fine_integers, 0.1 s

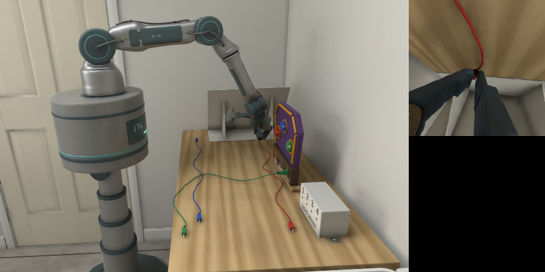R 568 467 45, 1 64 -77, -100 5 2, 9. Base. Camera 746 -1020 562, -28 90 -32, 96 29 -3
56778,46670,4481,-17691,18686,6666,896,0,0,0

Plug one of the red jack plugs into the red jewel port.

56858,44186,5036,-16255,20075,6099,0,15,8,2
